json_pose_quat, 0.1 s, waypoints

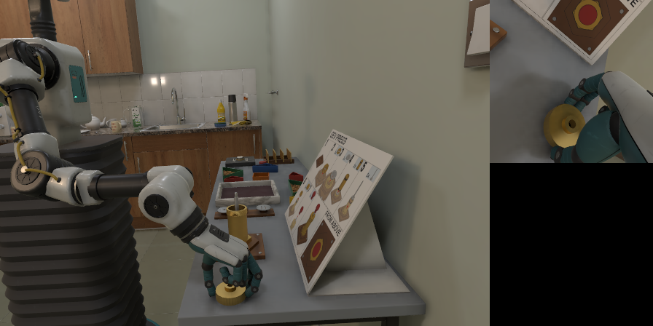R 534 -481 17, 0 0 -100, 100 -2 0, 53, tips 15 11 125, 24 79 126, 6 79 126, -10 40 66, -21 40 59. Base. Camera 573 -1049 383, 0 98 -21, 100 -1 -5
{"arm": {"position": [0.534, -0.481, 0.017], "rotation": [0.000, 0.713, 0.701, 0.003], "gripper": 0.053, "thumb": [0.015, 0.011, 0.125], "index": [0.024, 0.079, 0.126], "middle": [0.006, 0.079, 0.126], "ring": [-0.010, 0.040, 0.066], "little": [-0.021, 0.040, 0.059]}, "base": [0.000, 0.000, 0.000]}

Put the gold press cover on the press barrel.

{"arm": {"position": [0.534, -0.481, 0.022], "rotation": [-0.001, 0.714, 0.700, -0.002], "gripper": 0.037, "thumb": [0.016, 0.028, 0.123], "index": [0.023, 0.071, 0.125], "middle": [0.006, 0.072, 0.124], "ring": [-0.010, 0.040, 0.063], "little": [-0.021, 0.040, 0.057]}}
